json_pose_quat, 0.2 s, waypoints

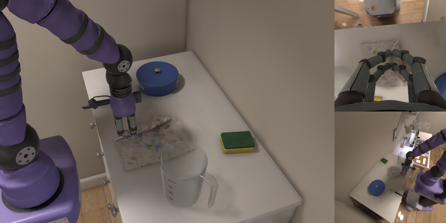R 343 76 76, 0 0 -100, 5 100 0, 0, tips 19 -4 146, 18 12 146, -18 11 147, -18 -6 147. Camera 232 -622 790, 24 70 -68, 94 -33 0
{"arm": {"position": [0.343, 0.076, 0.076], "rotation": [0.001, -0.027, -1.000, 0.000], "gripper": 0.000, "thumb": [0.019, -0.004, 0.146], "index": [0.018, 0.012, 0.146], "middle": [-0.018, 0.011, 0.147], "ring": [-0.018, -0.006, 0.147]}}

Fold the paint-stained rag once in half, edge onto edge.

{"arm": {"position": [0.339, 0.066, 0.066], "rotation": [0.001, -0.025, -1.000, 0.000], "thumb": [0.019, 0.019, 0.132], "index": [0.018, -0.022, 0.125], "middle": [-0.018, -0.025, 0.124], "ring": [-0.018, 0.028, 0.123]}}
